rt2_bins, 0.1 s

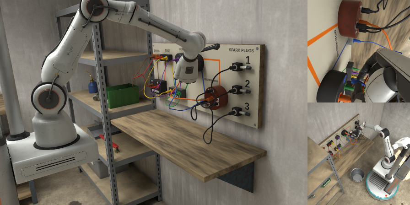R 749 66 1101, 46 89 -3, -8 1 -100, 0, tips 25 52 154, 26 78 156, 9 64 89, -14 61 79, -31 59 73. Base. Camera -118 -1049 1315, 49 83 -26, 85 -52 -7

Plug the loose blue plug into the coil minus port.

0 130 128 129 128 128 128 255 128 128 128 128 128 128 128 128 128 128 128 128 128 128 128 128 128 128
